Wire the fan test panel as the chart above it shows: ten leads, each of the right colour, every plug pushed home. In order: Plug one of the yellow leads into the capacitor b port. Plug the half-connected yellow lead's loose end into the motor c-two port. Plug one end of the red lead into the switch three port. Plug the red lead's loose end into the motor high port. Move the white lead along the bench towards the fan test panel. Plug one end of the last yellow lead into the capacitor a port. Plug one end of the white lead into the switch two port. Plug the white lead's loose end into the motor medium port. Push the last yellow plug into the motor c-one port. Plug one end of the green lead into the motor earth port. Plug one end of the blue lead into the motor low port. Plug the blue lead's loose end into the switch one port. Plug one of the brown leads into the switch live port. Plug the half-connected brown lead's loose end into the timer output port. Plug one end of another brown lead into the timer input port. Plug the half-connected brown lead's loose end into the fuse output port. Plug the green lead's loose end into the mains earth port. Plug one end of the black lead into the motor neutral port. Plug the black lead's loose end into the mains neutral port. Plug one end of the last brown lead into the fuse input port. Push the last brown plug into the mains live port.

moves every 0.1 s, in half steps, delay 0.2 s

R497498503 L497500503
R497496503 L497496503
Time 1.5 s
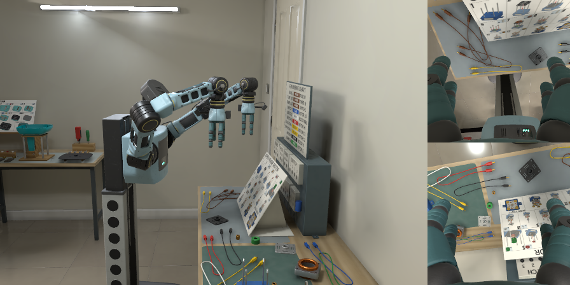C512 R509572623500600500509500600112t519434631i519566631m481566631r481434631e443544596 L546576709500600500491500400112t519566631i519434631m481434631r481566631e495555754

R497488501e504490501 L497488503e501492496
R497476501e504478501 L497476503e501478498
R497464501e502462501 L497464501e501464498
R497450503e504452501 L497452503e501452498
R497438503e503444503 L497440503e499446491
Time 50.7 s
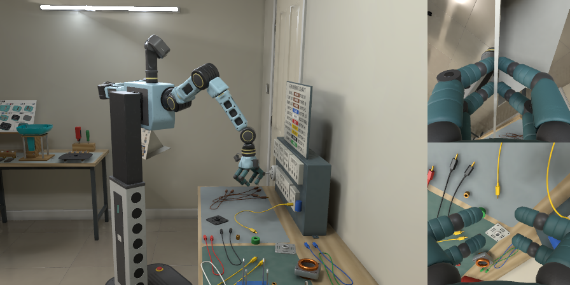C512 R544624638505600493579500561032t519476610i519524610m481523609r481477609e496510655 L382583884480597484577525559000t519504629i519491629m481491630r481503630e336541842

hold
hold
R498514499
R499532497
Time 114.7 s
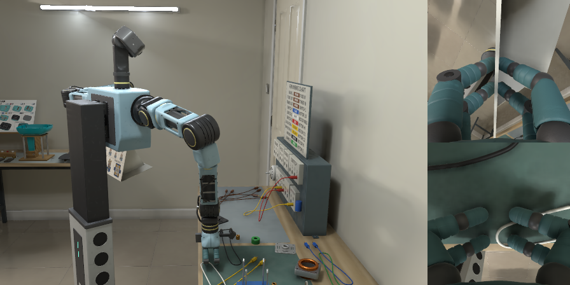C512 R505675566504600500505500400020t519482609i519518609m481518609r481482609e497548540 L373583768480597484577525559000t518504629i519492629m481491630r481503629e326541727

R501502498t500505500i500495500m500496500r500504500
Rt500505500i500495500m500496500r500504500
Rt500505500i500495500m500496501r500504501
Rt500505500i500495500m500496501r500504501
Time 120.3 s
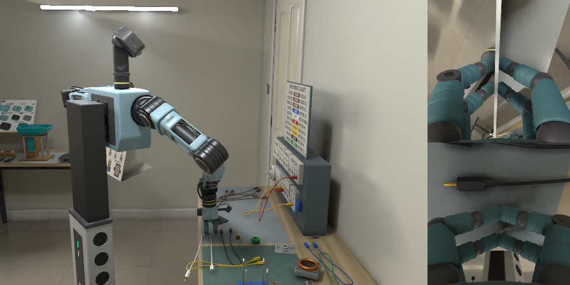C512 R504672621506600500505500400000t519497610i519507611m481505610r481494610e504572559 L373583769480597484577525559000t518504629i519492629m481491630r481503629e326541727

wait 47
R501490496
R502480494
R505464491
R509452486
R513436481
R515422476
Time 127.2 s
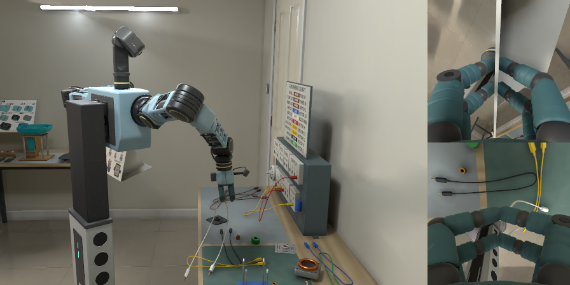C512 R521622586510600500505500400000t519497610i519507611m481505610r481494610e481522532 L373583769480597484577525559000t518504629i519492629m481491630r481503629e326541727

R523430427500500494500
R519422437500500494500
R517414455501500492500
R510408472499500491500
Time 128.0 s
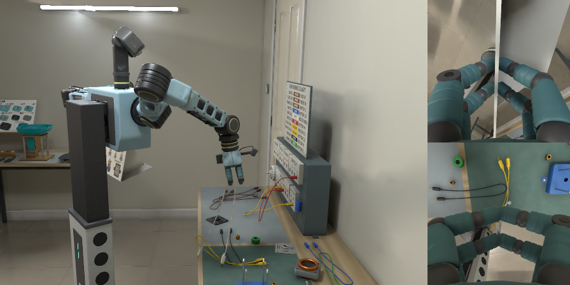C512 R527597569518598501505500400000t519497610i519507611m481505610r481494610e459509531 L373583768480597485577525559000t518504629i519492629m481491630r481503629e326541727

R498422533e486514493
R498434533501500496500e499524491
R498450527e505524491
R499464521501500498500e505516491
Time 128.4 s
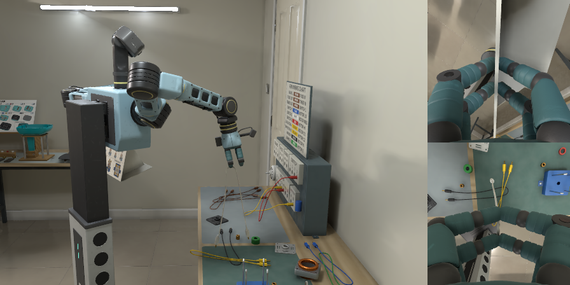C512 R527583574521598501505500400000t519497610i519507611m481505610r481494610e455510530 L373583768480597485577525559000t518504629i519492629m481491630r481503629e326541727

R500478511
hold
hold
hold
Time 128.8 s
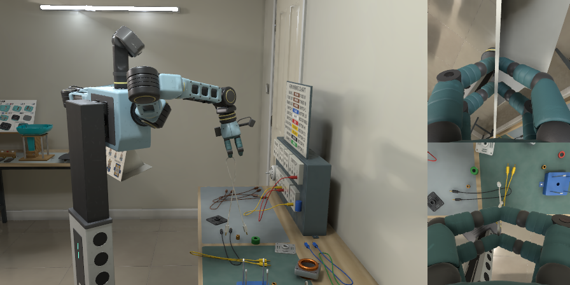C512 R527577578522597501505500400000t519497610i519507611m481505610r481494610e456512529 L373583768480597485577525559000t518504629i519492629m481491630r481503629e326540727

hold
hold
hold
hold
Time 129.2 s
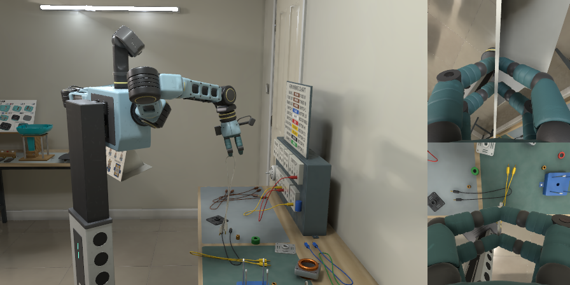C512 R527577578522597501505500400000t519497610i519507611m481505610r481494610e456512529 L373583768480597484577525559000t518504629i519492629m481491630r481503629e326540727

hold
hold
hold
hold
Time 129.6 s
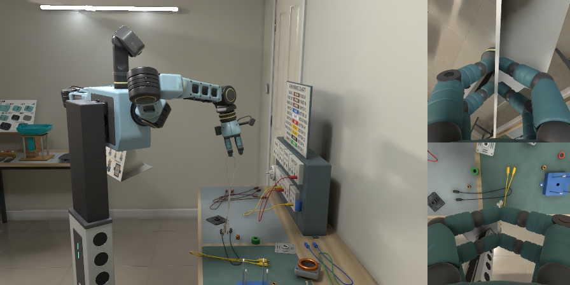C512 R527577578522597501505500400000t519497610i519507611m481505610r481494610e456512529 L373583768480597485577525559000t518504629i519492629m481491630r481503629e326540727

hold
hold
hold
hold
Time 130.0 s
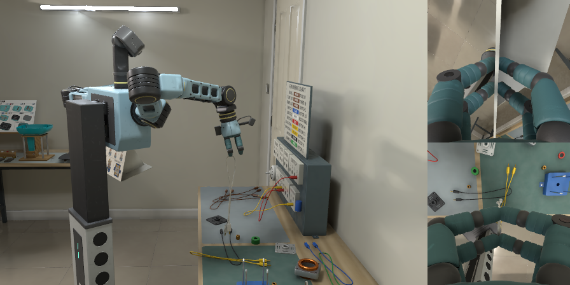C512 R527577578522597501505500400000t519497610i519507611m481505610r481494610e456512529 L373583768480597485577525559000t518504629i519492629m481491630r481503629e326540727

hold
hold
hold
hold
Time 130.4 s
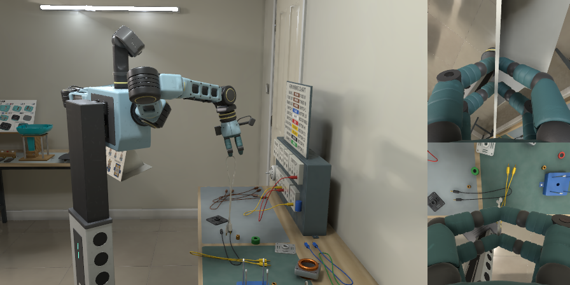C512 R527577578522597501505500400000t519497610i519507611m481505610r481494610e456512529 L373583768480597485577525559000t518504629i519492629m481491630r481503629e326540727

hold
hold
hold
hold
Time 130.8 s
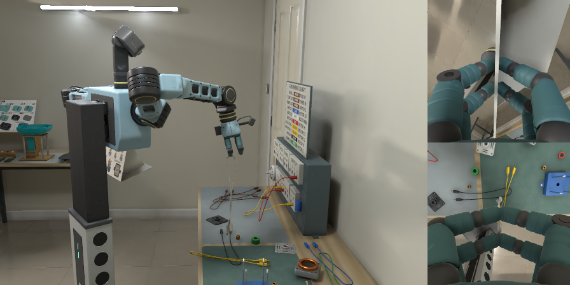C512 R527577578522597501505500400000t519497610i519507611m481505610r481494610e456512529 L373583768480597485577525559000t518504629i519492629m481491630r481503629e326540727

hold
hold
hold
hold
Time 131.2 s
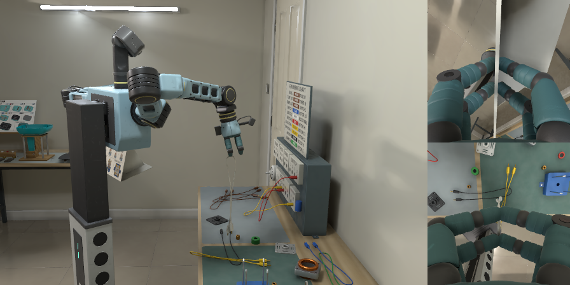C512 R527577578522597501505500400000t519497610i519507611m481505610r481494610e456512529 L373583768480597485577525559000t518504629i519492629m481491630r481503629e326540727

hold
hold
hold
hold
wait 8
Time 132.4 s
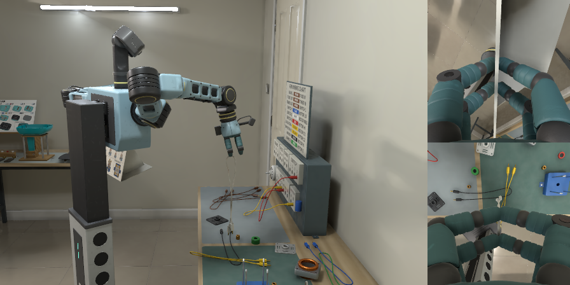C512 R527577578522597501505500400000t519497610i519507611m481505610r481494610e456512529 L373583768480597485577525559000t518504629i519492629m481491630r481503629e326540727

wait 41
Li499532476m499538468r499466472
hold
hold
hold
B504502500
B513508500
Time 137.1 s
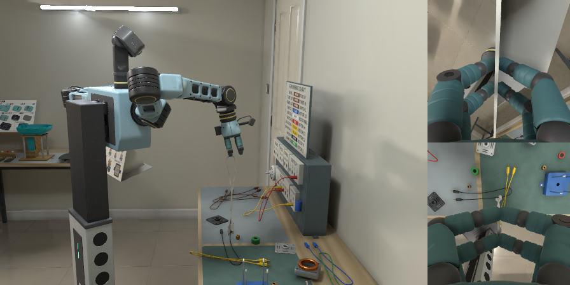C512 R527577578522597501505500400000t519497610i519507611m481505610r481494610e456512529 L373583768480597485577525559000t518504629i519491629m481491630r481503629e326540727

B524515500
B535521500
B544526500
B550530500
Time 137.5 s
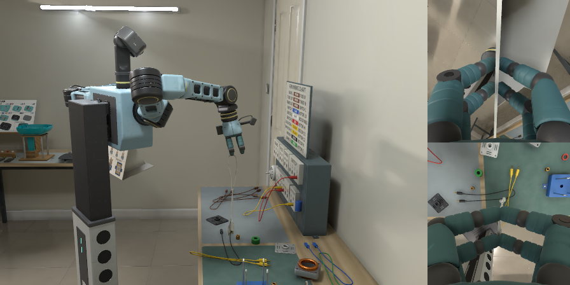C512 R530577586523597502505501400000t519497610i519507611m481505610r481494610e460512539 L376582777480597485577525559000t518504629i519491629m481491630r481503629e330540737

B554533500
B556533500
B554532500
B549530500
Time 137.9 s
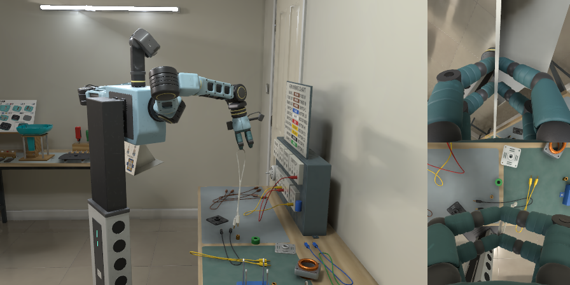C512 R540577612522597501505500400000t519497610i519507611m481505610r481494610e469512563 L386583803480597484577525559000t518504629i519491629m481491630r481503629e340540761

B543526500
B534520500
B524514500
B512507500
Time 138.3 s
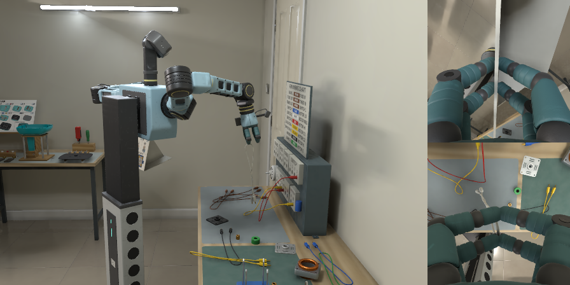C512 R548577633522598500505499400000t519497610i519507611m481505610r481494610e477512583 L394584824480597484577525559000t518504629i519491629m481491630r481503629e347540781

hold
hold
hold
hold
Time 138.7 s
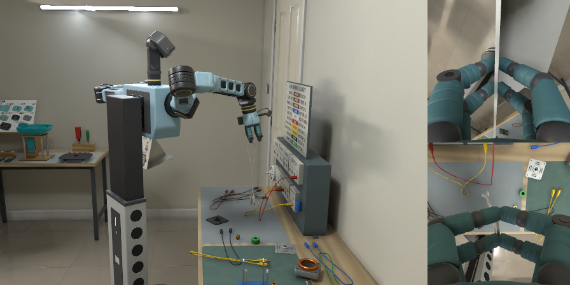C512 R549577634522597501505500400000t519497610i519507611m481505610r481494610e477512586 L395583825480597485577525559000t518504629i519491629m481491630r481503629e348540784

hold
hold
hold
hold
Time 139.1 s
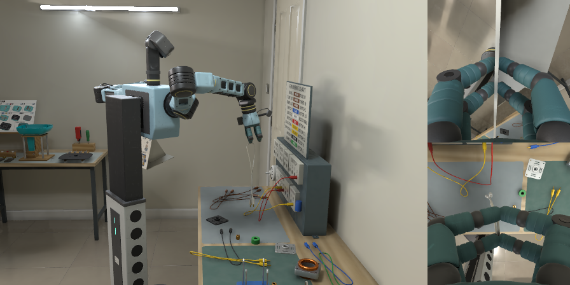C512 R549577635522597501505500400000t519497610i519507611m481505610r481494610e478512586 L395583826480597484577525559000t518504629i519491629m481491630r481503629e349540785

hold
hold
hold
hold
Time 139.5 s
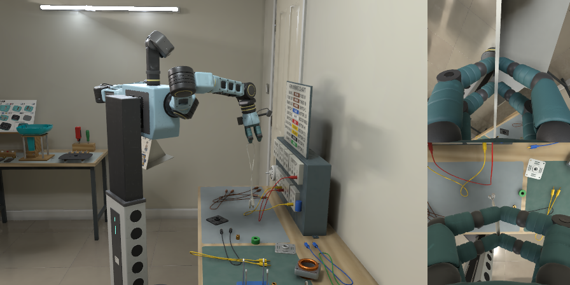C512 R549577635522597501505500400000t519497610i519507611m481505610r481494610e478512586 L395583825480597485577525559000t518504629i519491629m481491630r481503629e349540785

hold
hold
R498504506
R496508518501500503500
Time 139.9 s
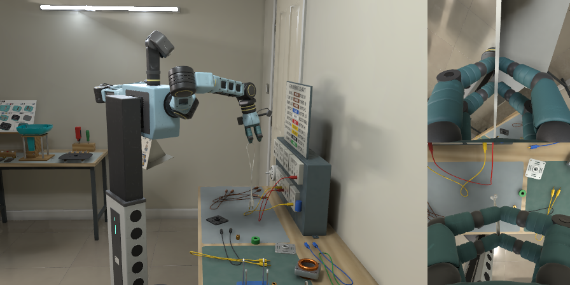C512 R549577635522597501505500400000t519497610i519507611m481505610r481494610e478512586 L395583826480597484577525559000t518504629i519491629m481491630r481503629e349540785

R494512534500500504500
R493516548500500506500
R490522567501500509500
R488526579500500511500
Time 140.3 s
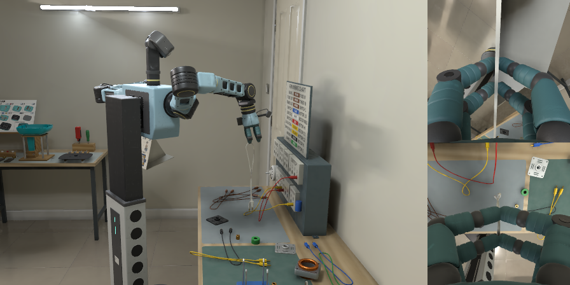C512 R548578639521598501505500400000t519497610i519507611m481505610r481494610e482512587 L395583826480597485577525559000t518504629i519491629m481491630r481503629e349540785

R487530587500500511500
R486530589500500511500
R484530590500500511500
R481526591503500510500
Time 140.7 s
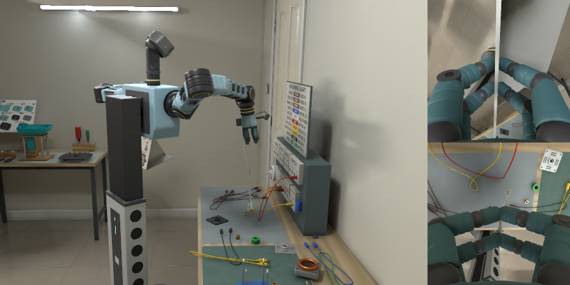C512 R546583653515599500505499400000t519497610i519507611m481505610r481494610e497515589 L395583826480597485577525559000t518504629i519491629m481491630r481503629e349540785

R478524592501500509500
R476522593502498507500
R472522592
R470520591502500505500
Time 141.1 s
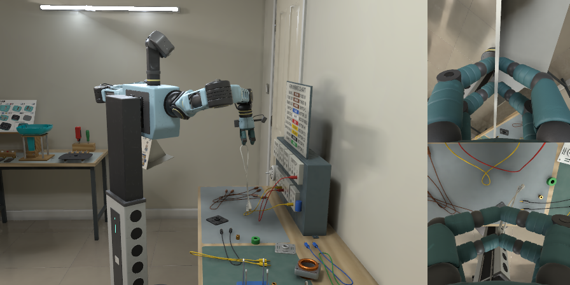C512 R543587668510600500506499400000t519497610i519507611m481505610r481494610e515528594 L395583826480597485577525559000t518504629i519491629m481491630r481503629e349540785

R468516591e579646591
R466516592e568628604
R466516592e558596609
R464518591500500500500e550562606
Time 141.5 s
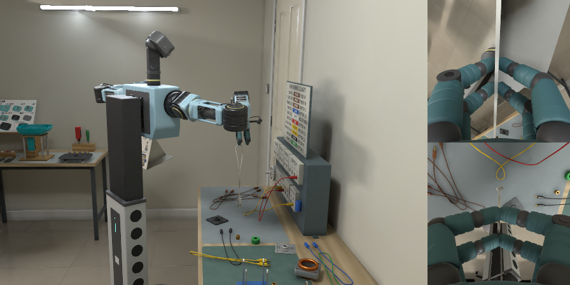C512 R538590682507600501505500400000t519497610i519507611m481505610r481494610e529551607 L395583826480597485577525559000t518504629i519491629m481491630r481503629e349540785

R465526587e541536596
R466536579e533520583
R475554555502498501500e516516549
R485570524e501514515
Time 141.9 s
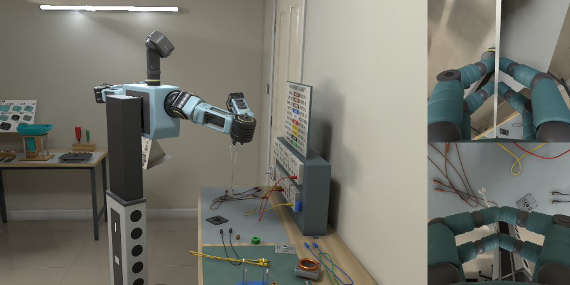C512 R533594697507600500505500400000t519497610i519507611m481505610r481494610e536559623 L395583826480597485577525559000t518504629i519491629m481491630r481503629e349540784

R495576485
R502574454502500501500
R507566430
R509560418
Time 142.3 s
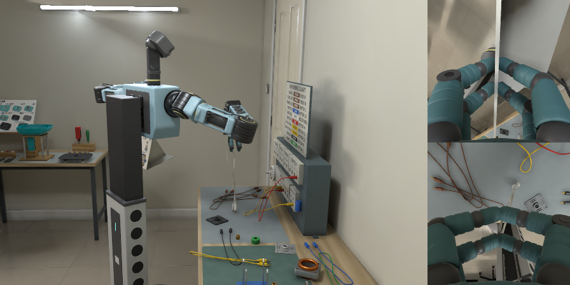C512 R532605699506600500506500400000t519497610i519507611m481505610r481494610e535561623 L395583826480597484577525559000t518504629i519491629m481491630r481503629e349540784

R511554414
R512552415
R512554415
R510556416
